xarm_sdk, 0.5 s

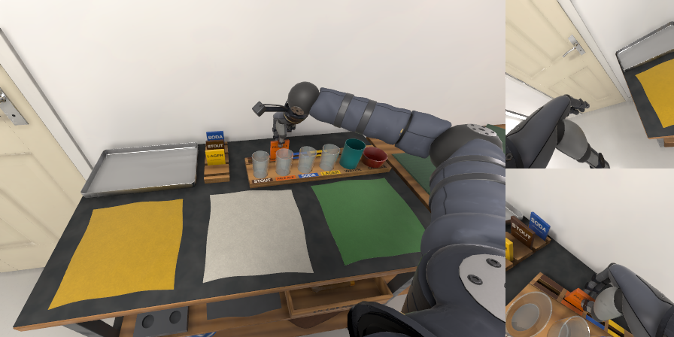R 596 -397 93, 0 -1 -100, 94 -33 0, 3, tips 15 36 124, 23 54 125, 6 54 125, -10 43 56, -22 42 51. L 465 396 226, 0 0 -100, -100 0 0, 96, tips 15 12 123, 21 -106 124, 4 -106 125, -13 -107 122, -28 -104 102. Base. Head -29 43. Camera 123 -40 523, 64 -35 -68, -48 -88 0
right.set_servo_cartesian([595.5, -397.0, 92.9, -179.9, 0.5, 70.8])
right.set_gripper_position(27)
right.move_thumb(15.2, 36.2, 124.0)
right.move_index(22.8, 54.5, 125.3)
right.move_middle(5.7, 54.1, 125.0)
right.move_ring(-9.9, 43.0, 56.0)
right.move_little(-22.0, 42.2, 50.8)
left.set_servo_cartesian([464.9, 395.9, 225.8, 180.0, 0.0, -90.0])
left.set_gripper_position(850)
left.move_thumb(15.0, 12.0, 123.1)
left.move_index(21.1, -105.7, 124.2)
left.move_middle(4.0, -106.2, 125.3)
left.move_ring(-12.6, -106.9, 121.5)
left.move_little(-28.2, -104.4, 102.2)
base.move(0.0, 0.0, 0.0)
head.move(-28.7, 43.1)

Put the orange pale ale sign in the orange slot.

right.set_servo_cartesian([595.4, -397.3, 84.2, -179.9, 0.5, 70.8])
right.set_gripper_position(3)
right.move_thumb(17.1, 52.1, 118.4)
right.move_index(21.8, 46.3, 122.0)
right.move_middle(5.4, 46.8, 121.3)
right.move_ring(-10.1, 42.8, 55.9)
right.move_little(-21.5, 41.8, 51.1)
left.set_servo_cartesian([464.8, 395.8, 225.9, 180.0, 0.0, -90.0])
head.move(-28.6, 43.1)
